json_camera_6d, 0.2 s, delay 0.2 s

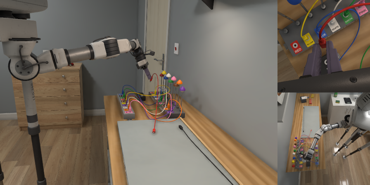R 70 -100 1366, 42 88 19, -13 27 -95, 11. Base. Camera 442, 3 -96 -28
{"arm": {"position": [0.070, -0.100, 1.366], "rotation": [0.896, -0.379, -0.233, -0.134, 0.272, -0.953], "gripper": 0.011}, "base": [0.000, 0.000, 0.000]}

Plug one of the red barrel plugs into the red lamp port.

{"arm": {"position": [0.093, -0.088, 1.466], "rotation": [0.728, -0.682, -0.073, 0.163, 0.275, -0.948], "gripper": 0.000}, "base": [0.000, 0.000, 0.000]}
